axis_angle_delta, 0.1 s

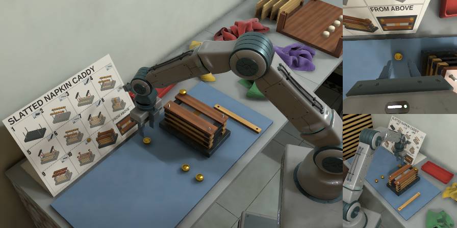R 646 -63 84, 1 1 -100, -41 -91 -1, 42. Base. Camera 350 760 1091, 17 -66 -73, -97 -24 0

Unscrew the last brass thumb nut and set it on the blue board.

position: -0.6 -1.1 3.3; rotation: 0.01 0.02 -1.00 27.1
base: 0.0 0.0 0.0
